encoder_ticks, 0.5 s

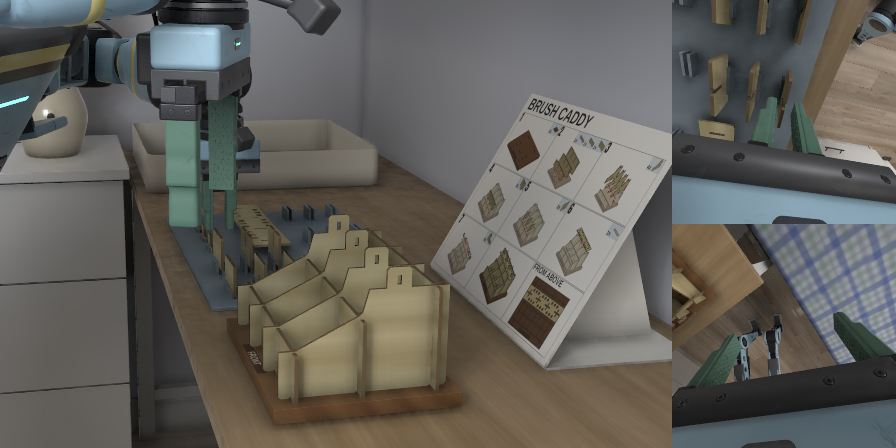R joints 145 54 -89 107 -70 105 -124, 462 -276 1041, 0 1 -100, 1 -100 -1, 110. L joints 133 98 -104 137 87 -89 -29, 314 416 845, -1 0 -100, -93 -38 1, 18. Torso joints 339. Base. Camera 637 -994 1200, -10 96 -24, 99 11 2
3703,2666,1039,3271,1255,3243,632,110,3562,3169,860,3608,3036,1033,1718,18,339,0,0,2048

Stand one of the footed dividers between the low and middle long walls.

3704,2666,1039,3270,1256,3244,632,110,3558,3174,790,3606,2976,1089,1722,18,338,0,0,2048
